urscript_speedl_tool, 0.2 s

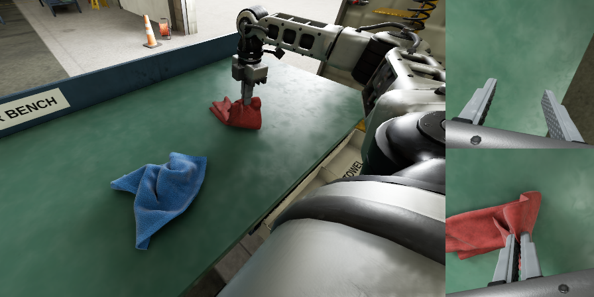R 73 331 535, 1 100 -1, 46 -1 -89, 5. L -426 226 -24, 0 100 0, 69 0 -72, 59. Base. Head -43 46. Camera 657, 0 72 70, 100 0 0

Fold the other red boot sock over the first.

speedl(in_tool([-0.004, -0.035, 0.000, 0.06, -0.02, -0.22]), a=5) # right
rq_move(248) # right
speedl(in_tool([0.000, 0.000, 0.000, 0.00, 0.00, 0.00]), a=5) # left
rq_move(119) # left
set_base([0.000, 0.000, 0.00])
set_head([0.00, 0.00])
